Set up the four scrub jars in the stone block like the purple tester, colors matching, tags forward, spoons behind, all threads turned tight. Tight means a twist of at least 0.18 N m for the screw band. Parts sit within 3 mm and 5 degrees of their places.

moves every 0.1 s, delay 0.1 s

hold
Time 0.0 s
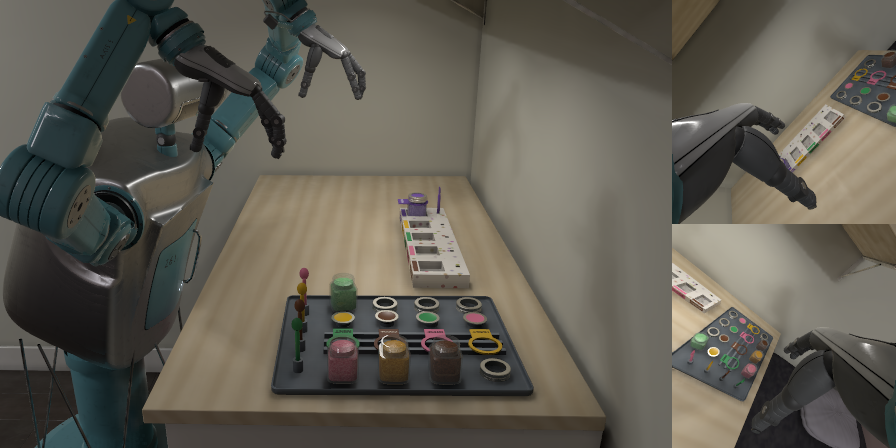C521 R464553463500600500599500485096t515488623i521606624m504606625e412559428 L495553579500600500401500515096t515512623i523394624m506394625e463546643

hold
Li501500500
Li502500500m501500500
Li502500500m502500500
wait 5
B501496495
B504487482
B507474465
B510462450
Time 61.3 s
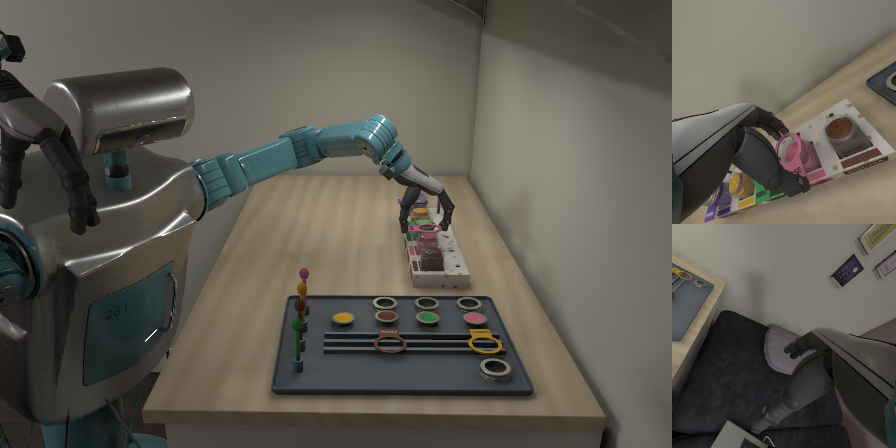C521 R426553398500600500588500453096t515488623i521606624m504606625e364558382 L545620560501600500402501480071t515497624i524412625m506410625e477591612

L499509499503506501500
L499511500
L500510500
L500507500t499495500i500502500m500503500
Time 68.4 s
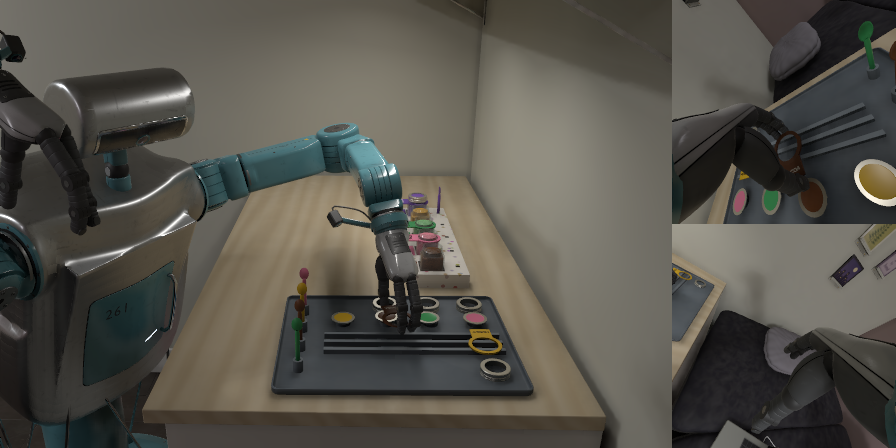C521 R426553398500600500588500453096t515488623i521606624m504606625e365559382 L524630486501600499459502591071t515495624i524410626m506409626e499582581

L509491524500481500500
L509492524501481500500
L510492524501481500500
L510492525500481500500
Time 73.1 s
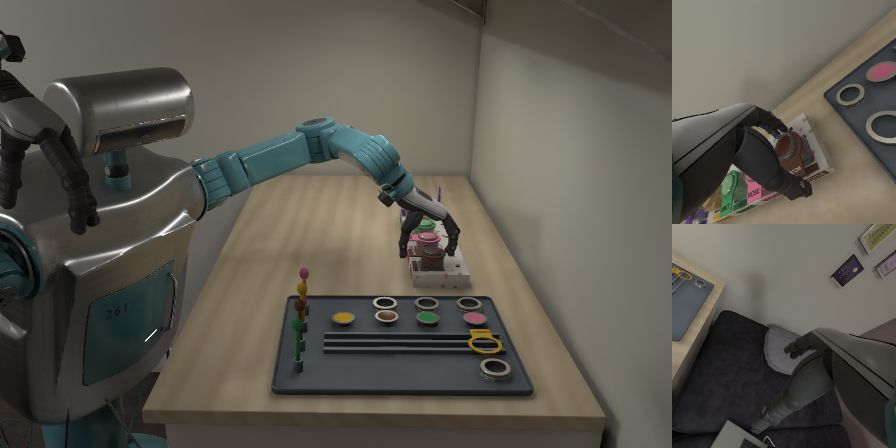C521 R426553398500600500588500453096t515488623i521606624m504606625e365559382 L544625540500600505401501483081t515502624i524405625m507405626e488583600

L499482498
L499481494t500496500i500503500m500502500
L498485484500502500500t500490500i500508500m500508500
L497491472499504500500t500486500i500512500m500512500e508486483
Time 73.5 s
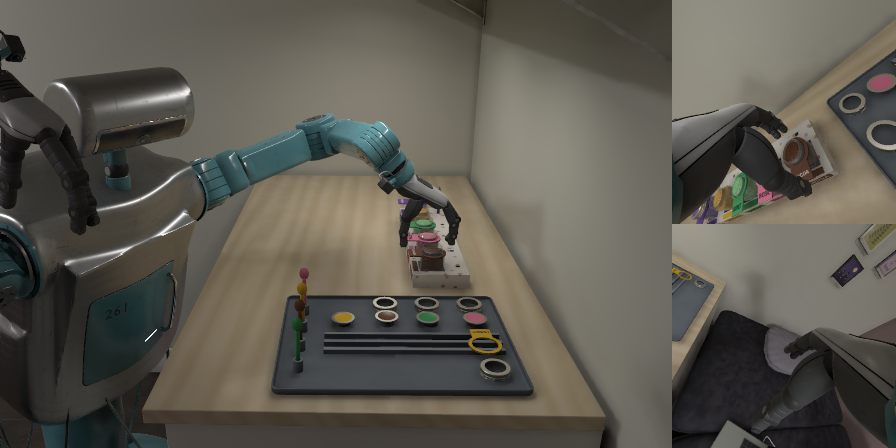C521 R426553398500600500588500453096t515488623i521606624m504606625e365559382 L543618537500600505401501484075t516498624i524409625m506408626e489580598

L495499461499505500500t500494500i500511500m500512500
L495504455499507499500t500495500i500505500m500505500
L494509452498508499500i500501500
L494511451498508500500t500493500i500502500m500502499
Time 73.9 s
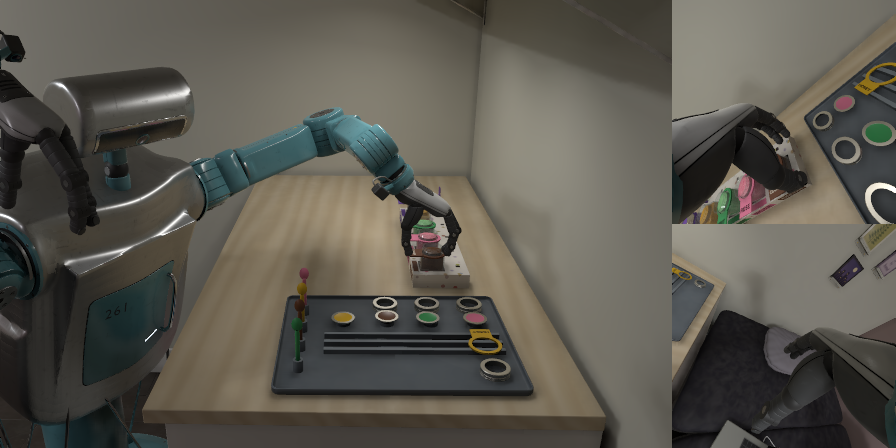C521 R426553398500600500588500453096t515488623i521606624m504606625e365559382 L542619519501600503400502494056t516489624i524418625m506418626e495576587

L494514452498507500500t499500500i500501500m500501500
L494516454498507500500t500497500i500503500m500503500e511497468
L495518462498506500500t500501500i500501500m500501500
L496518471499505499500
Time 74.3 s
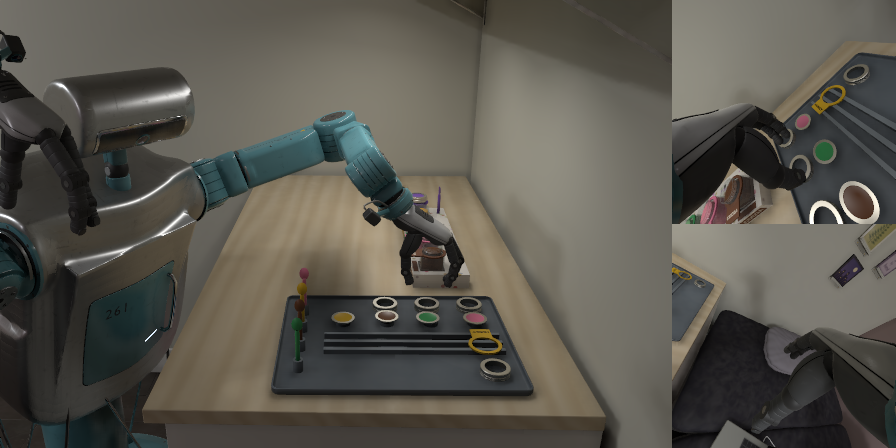C521 R426553398500600500588500453096t515488623i521606624m504606625e365559382 L539626500501600501400501504051t515486624i524420625m506420625e500575573

L498518483499503499500m500499500
L499515492
L500510497
L500505499
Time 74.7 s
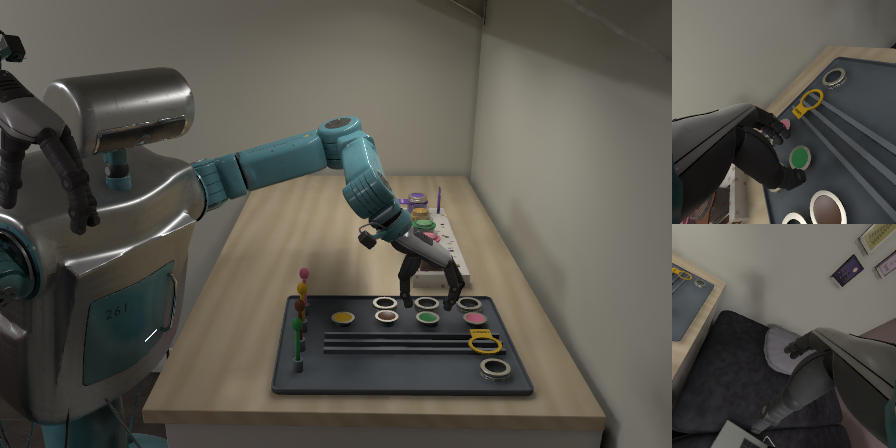C521 R426553398500600500588500453096t515488623i521606624m504606625e365559382 L539632495502600500400502506052t515487624i524420625m506420625e502578570

L500502500
hold
hold
L500505500
L500509500
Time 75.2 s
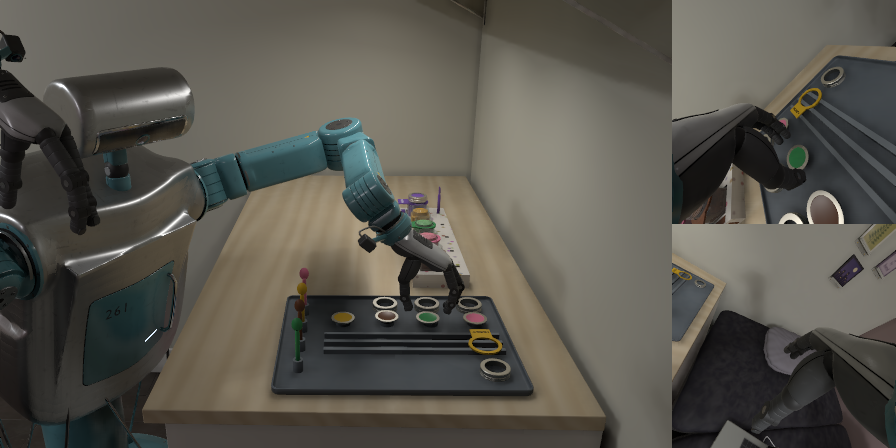C521 R426553398500600500588500453096t515488623i521606624m504606625e365559382 L539632495502600500400502506052t515487624i524420625m506419625e502579570

L500511501
L500510500t500497500i500503500m500503500
L500508500t500491500i500508500m500508500
L500505500t500495500i500505500m500506500
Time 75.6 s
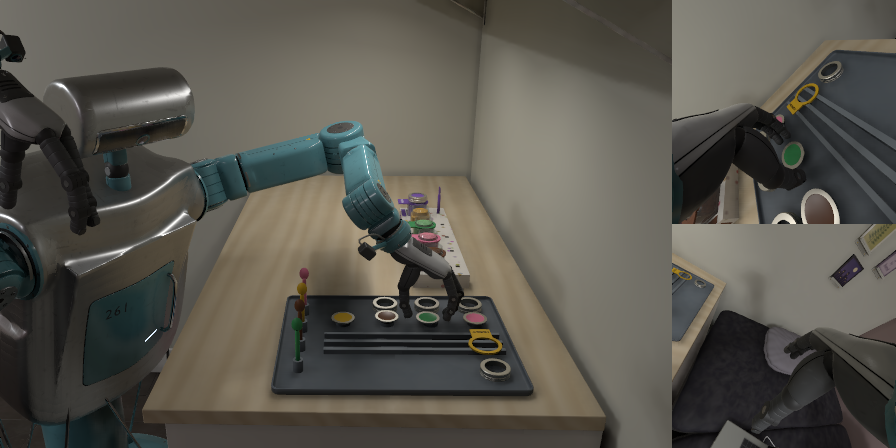C521 R426553398500600500588500453096t515488623i521606624m504606625e365559382 L539637495502600500400502506050t515486624i524422625m506421625e502581569

Lt500499500i500501500m500501500
Lt500499500i500502500m500502500
Lt500496500i500505500m500505500
hold
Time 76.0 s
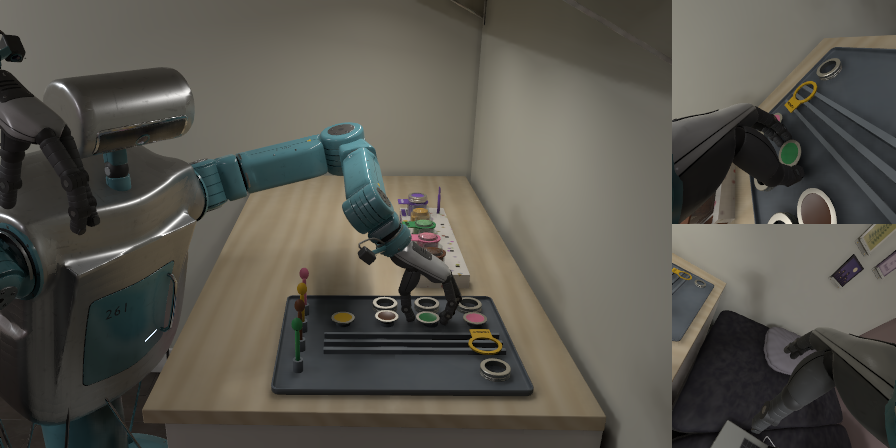C521 R426553398500600500588500453096t515488623i521606624m504606625e365559382 L539638495502600500400502506041t515482624i524426626m506426625e502581570

Lt500496500i500504500m500505500
Lt500499500i500500499m500500499
hold
hold
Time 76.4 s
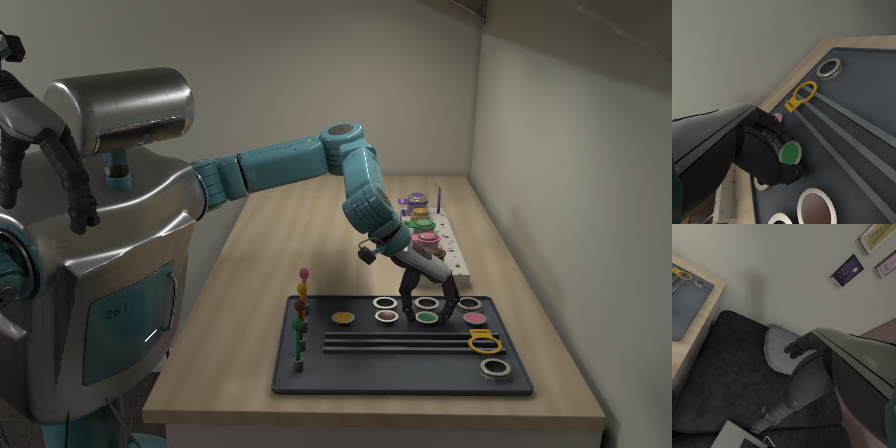C521 R426553398500600500588500453096t515488623i521606624m504606625e365559382 L539638495502600500400502506037t515481625i524429625m506429625e502581570

L500493500
L501484501
L501473508i500501501e495488510
L502467517e492485517
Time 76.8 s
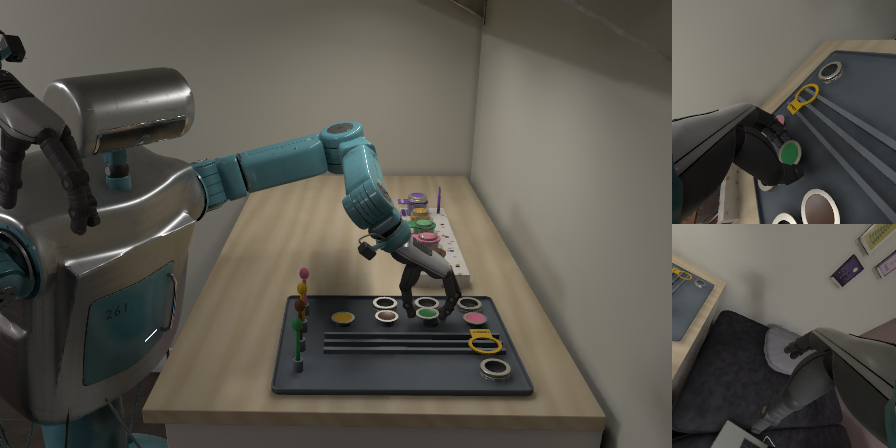C521 R426553398500600500588500453096t515488623i521606624m504606625e365559382 L539633496502600500400502506038t515481625i524428625m506428625e501578571

L503467531
L505471544
L506478552
L506484555
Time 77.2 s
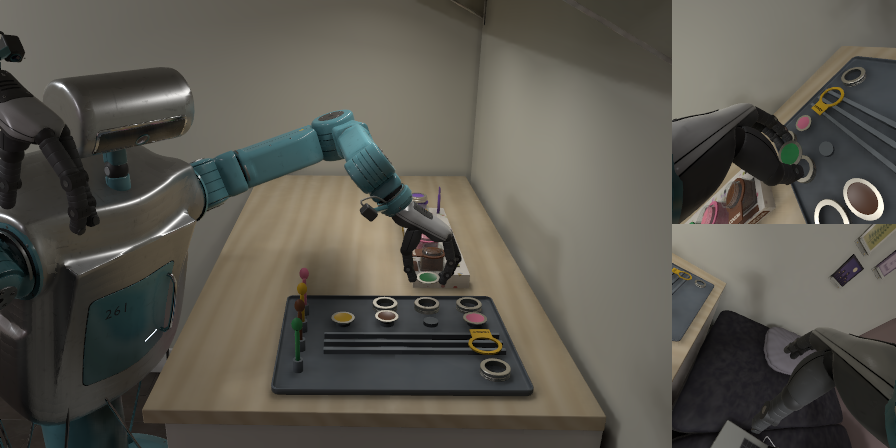C521 R426553398500600500588500453096t515488623i521606624m504606625e365559382 L541620510502600499400502506038t515481625i524429626m506428625e495577586

L506490556
L506493557e475514540
L507495557e474515537
L506495557e474518533
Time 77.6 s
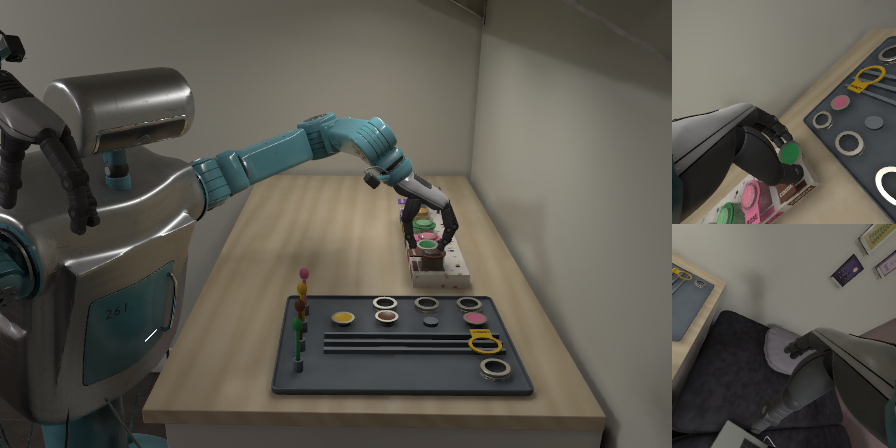C521 R426553398500600500588500453096t515488623i521606624m504606625e365559382 L543616534502600499400502507037t515481625i524429626m506428625e485583604

L506496557e474519529
L506496557
L507497557
L507499556
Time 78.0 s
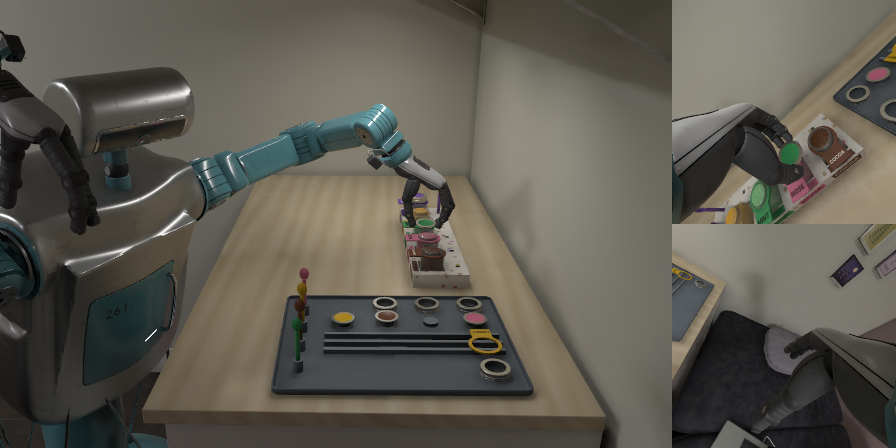C521 R426553398500600500588500453096t515488623i521606624m504606625e365559382 L545614558502600499400502507037t515481625i524429626m506428625e474591615

L506503551
L504507543
L503511529
L502514515
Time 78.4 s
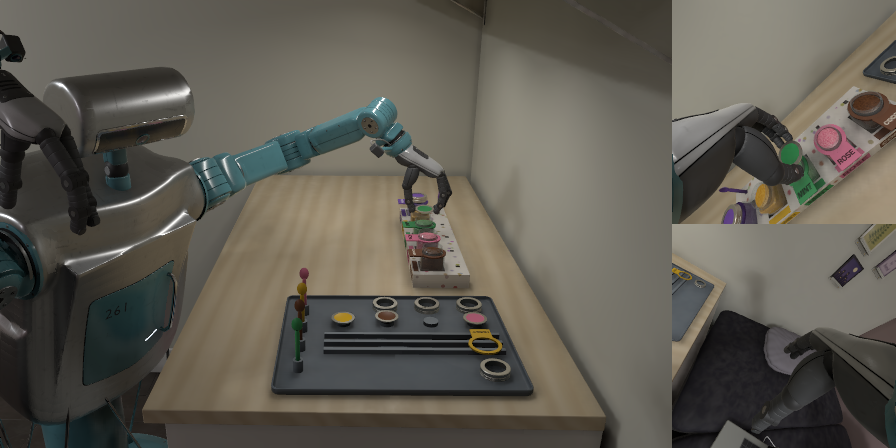C521 R426553398500600500588500453096t515488623i521606624m504606625e365559382 L547616579502600499400502507037t515481625i524429626m506428625e466597620

L501512505
L500507501
hold
hold
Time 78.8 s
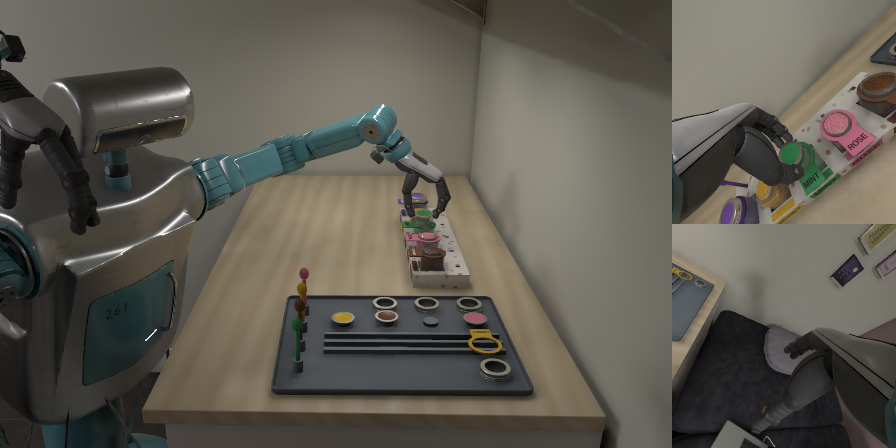C521 R426553398500600500588500453096t515488623i521606624m504606625e365559382 L547620581502600500400502507037t515481625i524429626m506428625e465598620

hold
L501503500496501501500
L501506500493501502500
L501507501495500502500
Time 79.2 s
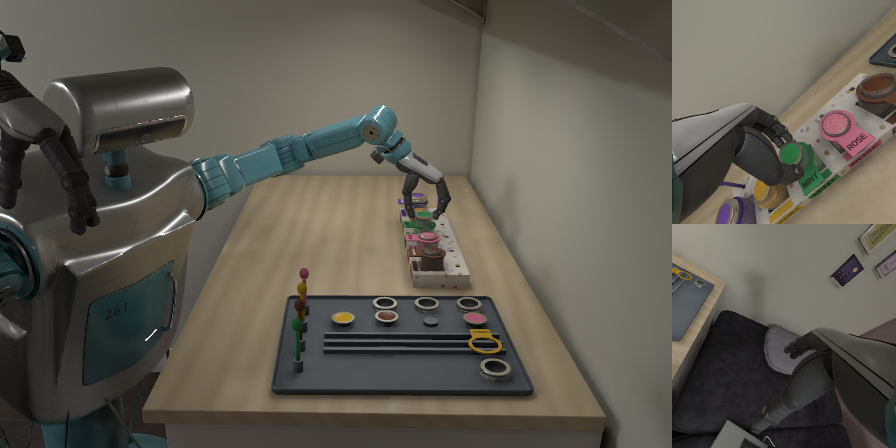C521 R426553398500600500588500453096t515488623i521606624m504606625e365559382 L548621581501600495400501507037t515481625i524429626m506428625e464598621

L501505500
L500503500t500499500
Lt500501500i500499500m500499500
Lt500502500i500498500m500498500
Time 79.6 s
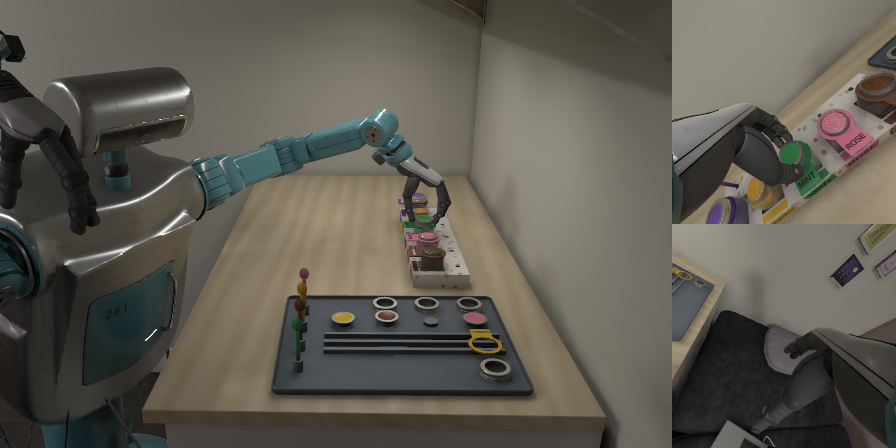C521 R426553398500600500588500453096t515488623i521606624m504606625e365559382 L548623581500600493400500507038t515481625i524428626m506428625e464598621

L500500500t500503500i500497500m500497500
Lt500503500i500497500m500497500
Lt500505500i500493500m500495500
Lt500503500
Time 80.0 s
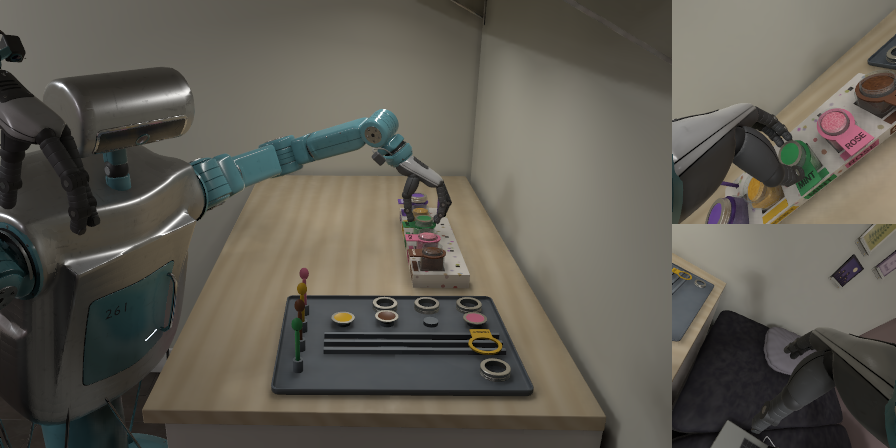C521 R426553398500600500588500453096t515488623i521606624m504606625e365559382 L548623581500600493400500507045t515484625i524424626m506424625e464598621

hold
Li500499500
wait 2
L500494500t500501500i500499500m500498501
L500488498
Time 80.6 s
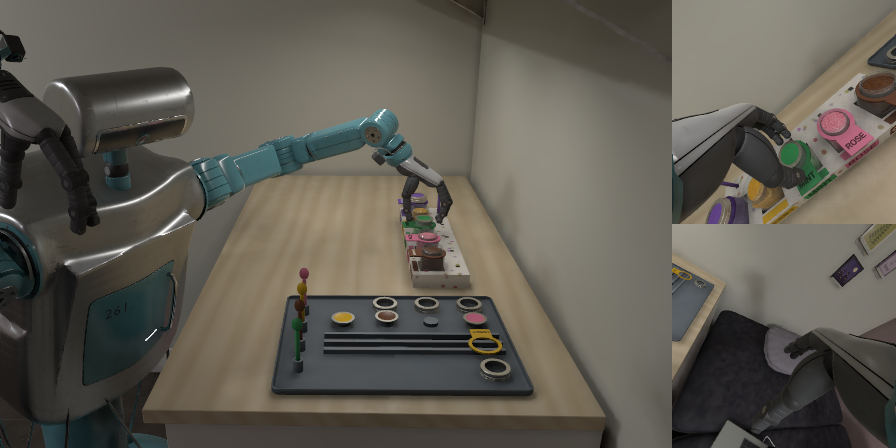C521 R426553398500600500588500453096t515488623i521606624m504606625e365559382 L548622581500600493400500507050t515486625i524420626m506421625e464598621

L501485490
L503486480
L504489467500502500500
L505493457501503500500
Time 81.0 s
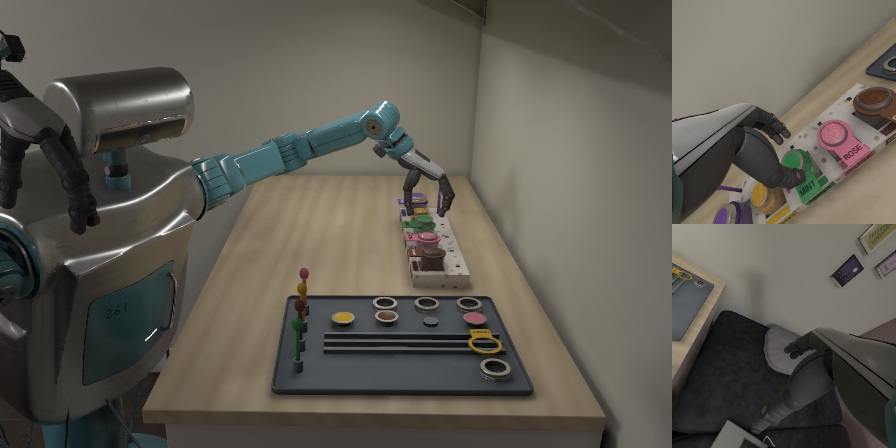C521 R426553398500600500588500453096t515488623i521606624m504606625e365559382 L549616575500600493400501507052t515487625i524419626m507420626e469595618

L506497450501503500500
L507499448501503499500
L507501447501503499500
L507502447501503499500e526483474
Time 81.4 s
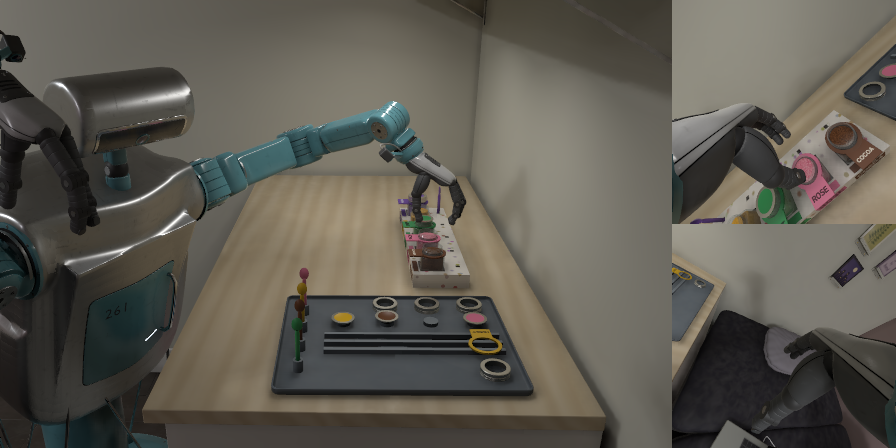C521 R426553398500600500588500453096t515488623i521606624m504606625e365559382 L551615554500600495401501512052t515487625i524419626m507420626e480588609

L507503447501503500500e526483471
L507502448501503499500e524484468
L507503448501503499500e524486464
L506503448501503499500e522488462
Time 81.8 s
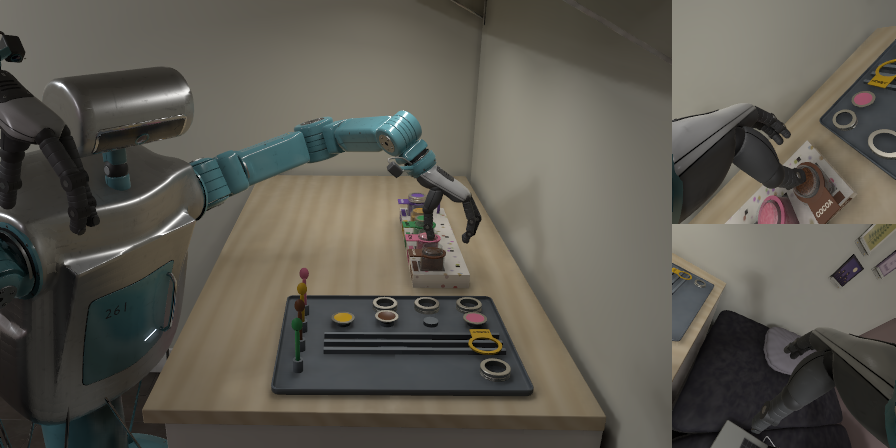C521 R426553398500600500588500453096t515488623i521606624m504606625e365559382 L555616532501600497401501516052t515487625i524419626m507420626e491581596

L506505448500503499500e520490461
L507508448500503499500
L507512449501503500500
L506515452501503500500
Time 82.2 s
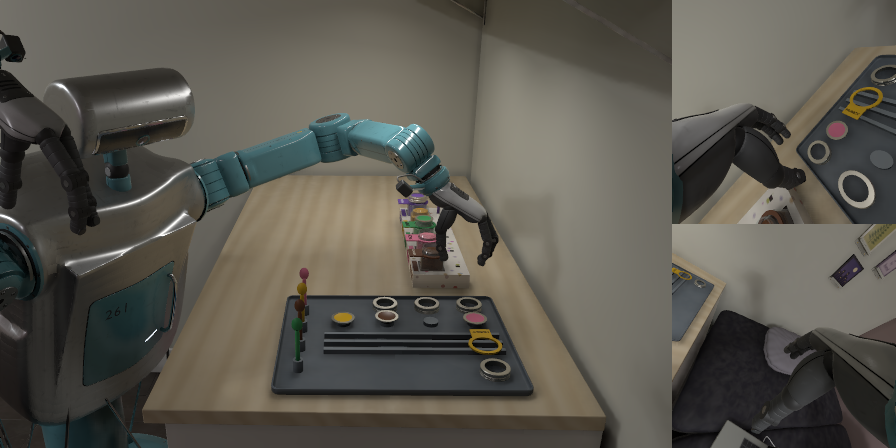C521 R426553398500600500588500453096t515488623i521606624m504606625e365559382 L558619510501600498402502520052t515487625i524419626m507419626e499578578

L504521461500503499500
L503524473500502499500
L502522486
L501518494e502505495
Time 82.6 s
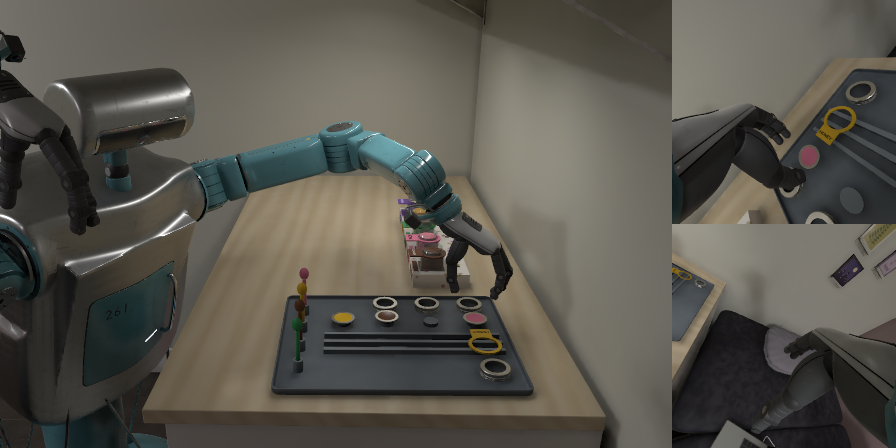C521 R426553398500600500588500453096t515488623i521606624m504606625e365559382 L559628495501600500403501524052t515487625i524419626m507419626e503581567

L501511499e500500499
L500506500e500500500
hold
hold
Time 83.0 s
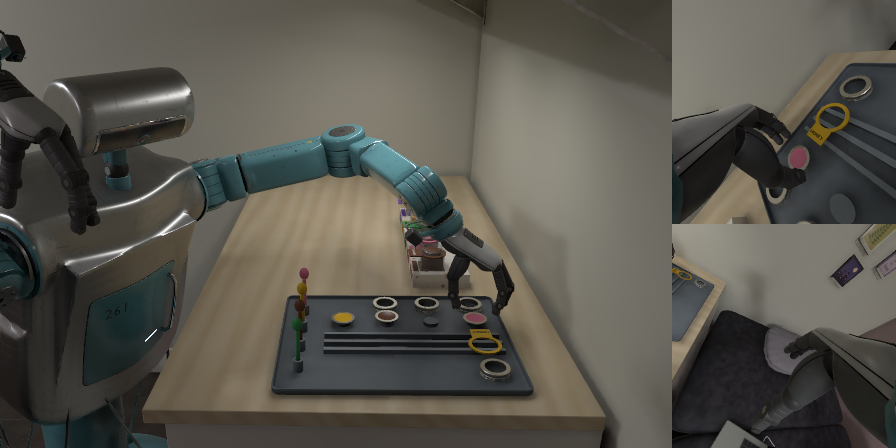C521 R426553398500600500588500453096t515488623i521606624m504606625e365559382 L560632495502600499403502524052t515487625i524419626m507419626e503582567

L500500500
hold
hold
L500504500
L500508500
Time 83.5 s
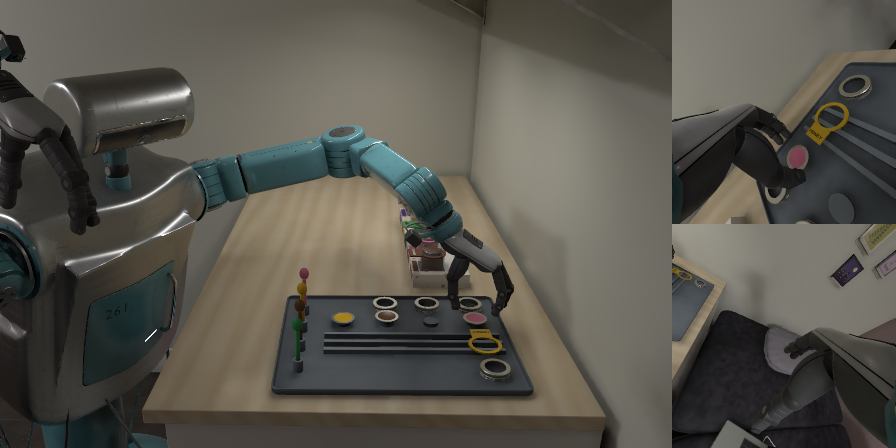C521 R426553398500600500588500453096t515488623i521606624m504606625e365559382 L560632495502600499403502524052t515487625i524419626m507419626e503582567

L500511500
L500511500t500497500i500504500m500504500
L500508500t500491500i500509500m500509500
L500505500t500498500i499502500m500503500
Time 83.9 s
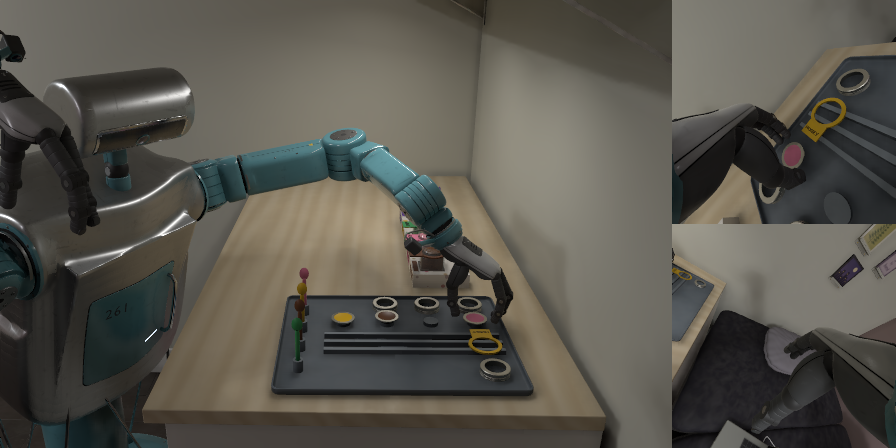C521 R426553398500600500588500453096t515488623i521606624m504606625e365559382 L560637495502600499403502524049t515485625i524421626m506421626e503584567

Lt500498499i499501499m500501499
Lt500498500i500504500m500503500
Lt500496500i500506500m500506500
Lt500496500m500505500
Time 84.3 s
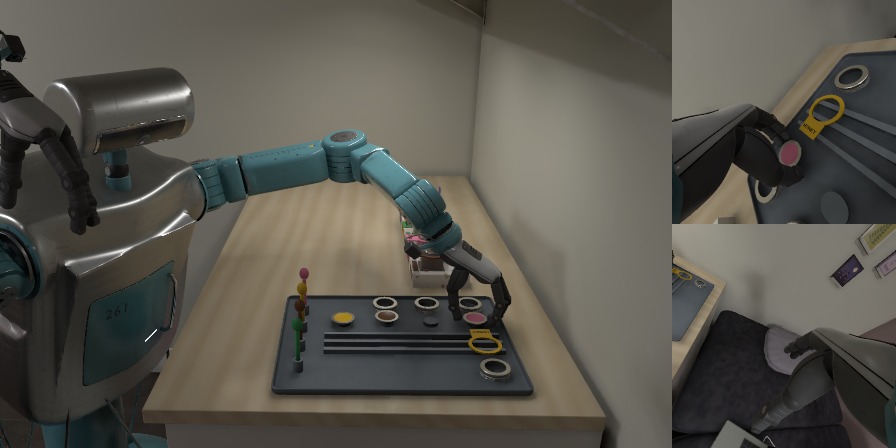C521 R426553398500600500588500453096t515488623i521606624m504606625e365559382 L560638495502600499403502524040t515481624i524427626m506426626e503584567

Lt500499500m500501500
Lm500500499
hold
hold
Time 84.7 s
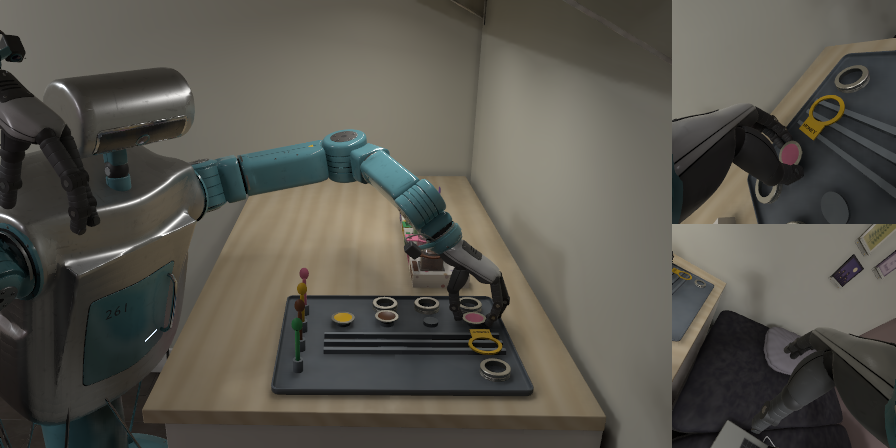C521 R426553398500600500588500453096t515488623i521606624m504606625e365559382 L560637495502600499403502524038t515481625i524429626m506428625e503584567

L500494500m500501500
L500487502
L498479511
L496475522
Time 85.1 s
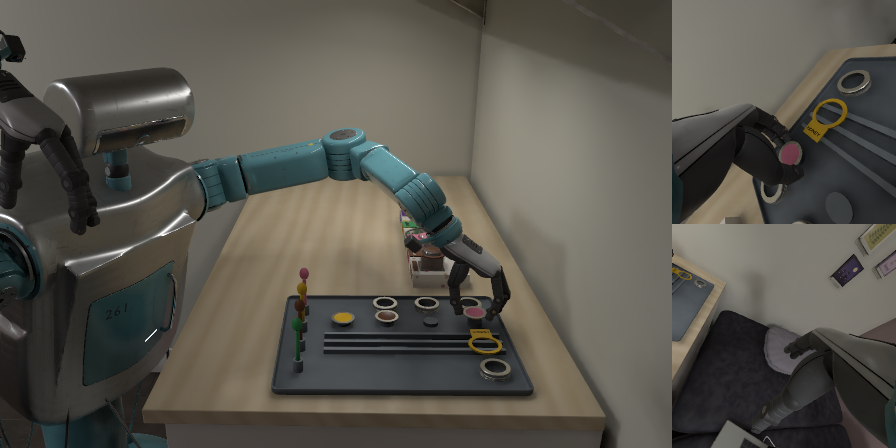C521 R426553398500600500588500453096t515488623i521606624m504606625e365559382 L559633496502600499403502524037t515481625i524429626m506428625e503582569

L494474534
L492476543
L491479549e483495542
L491482550
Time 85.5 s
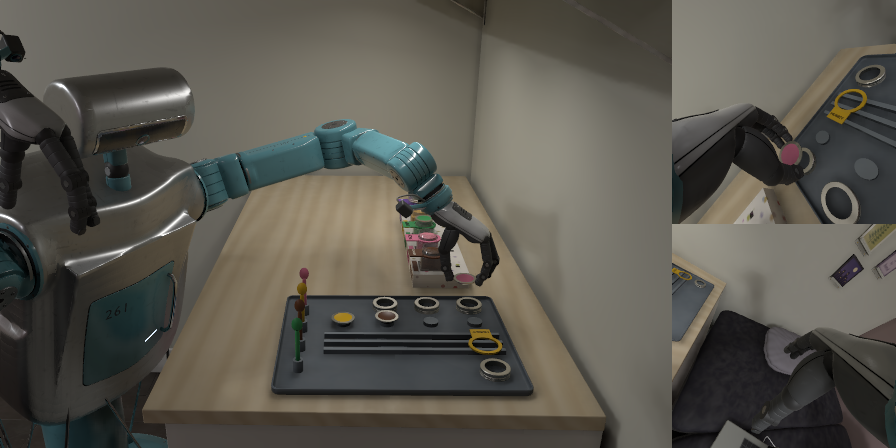C521 R426553398500600500588500453096t515488623i521606624m504606625e365559382 L556622513502600499403502524037t515481625i524429626m506428625e497580585

L491485551
L491486551
L491487552
L491488552
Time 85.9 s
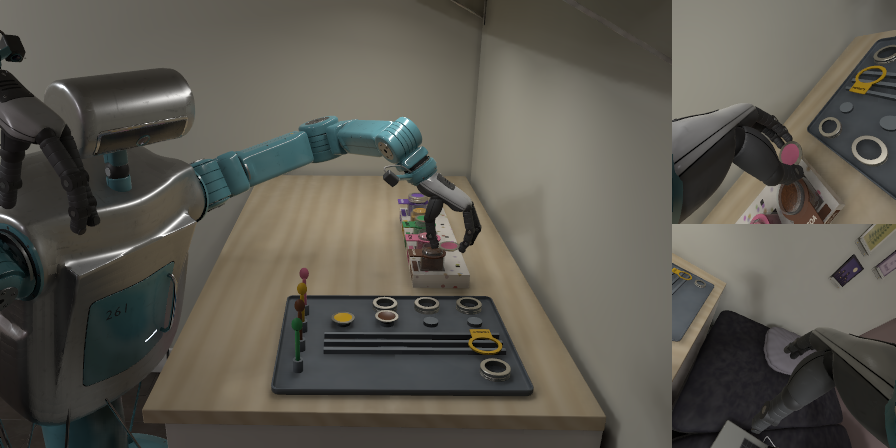C521 R426553398500600500588500453096t515488623i521606624m504606625e365559382 L552616535502600499403502524037t515481625i524429626m506428625e487583601

L490491551
L491495550
L492502543
L494508534
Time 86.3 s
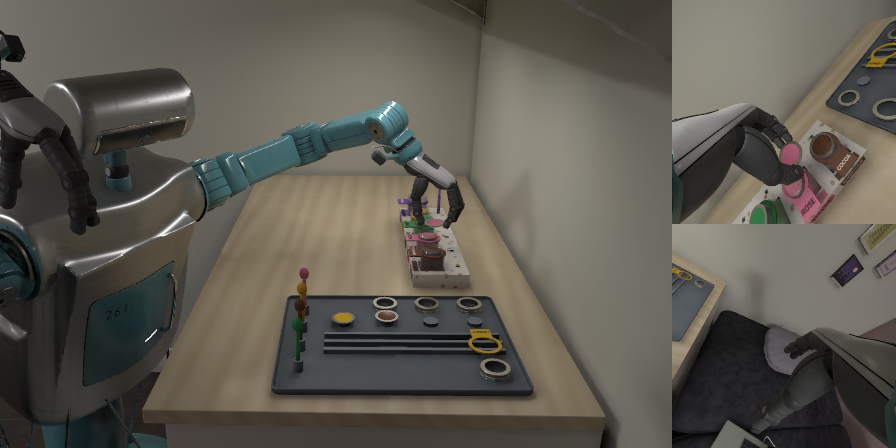C521 R426553398500600500588500453096t515488623i521606624m504606625e365559382 L548614555502600499403502524037t515481625i524429626m506428625e477590613

L497512520
L499514509
L500511502
L500507500
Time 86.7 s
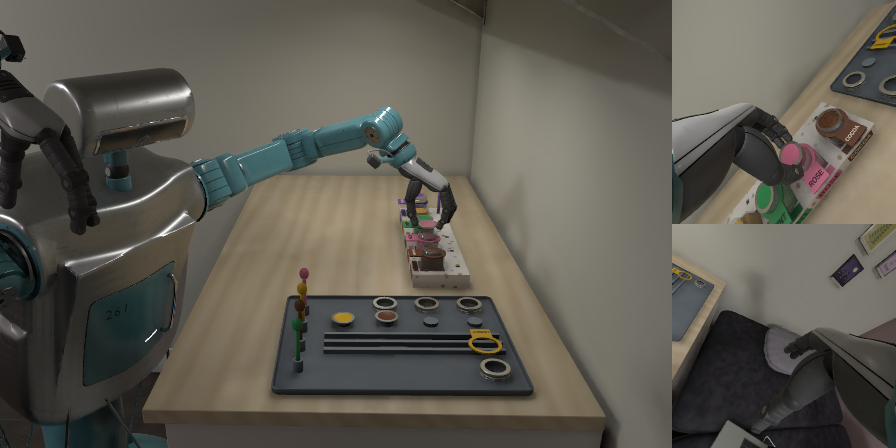C521 R426553398500600500588500453096t515488623i521606624m504606625e365559382 L547619561502600499403502524037t515481625i524429626m506428625e473593616

hold
hold
hold
L501503500499500501500
L501506500498500502500
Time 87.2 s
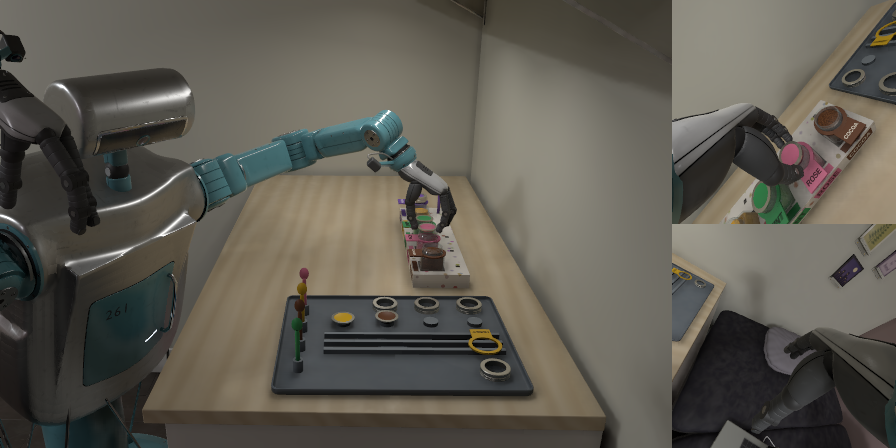C521 R426553398500600500588500453096t515488623i521606624m504606625e365559382 L547620561501600499403502524037t515481625i524429626m506428625e473593616

L501507500498500501500
L500505500
Lt500499500i500501500
Lt500501500i500499500m500499500
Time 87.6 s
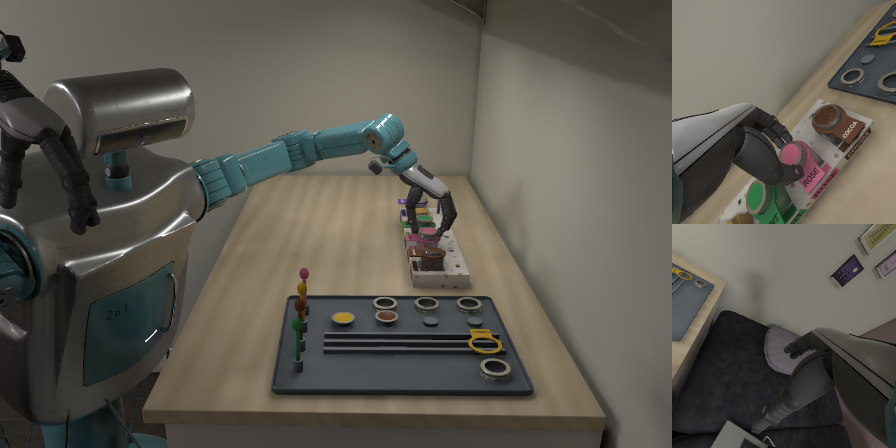C521 R426553398500600500588500453096t515488623i521606624m504606625e365559382 L547622561500600497403501524037t515481625i524429626m506428625e472594616

Lt500502500i500498500m500498500
Lt500503500i500497500m500497500
Lt500503500i500497500m500497500
Lt500505500i500493500m500494500
